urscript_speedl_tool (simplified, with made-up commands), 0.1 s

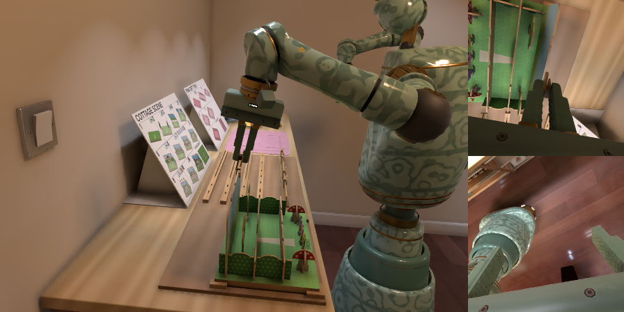R 485 229 1525, 1 100 0, 39 0 92, 110. L 23 216 642, -18 98 3, -98 -18 10, 9. Base. Camera 461, 1 32 95, 100 -3 0

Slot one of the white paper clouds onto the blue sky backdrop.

right: speedl(in_tool([0.000, 0.000, 0.000, 0.00, 0.00, 0.00]), a=5)
right: rq_move(0)
left: speedl(in_tool([0.102, 0.003, 0.087, 0.00, 0.00, 0.00]), a=5)
left: rq_move(255)
set_base([0.000, 0.000, 0.00])
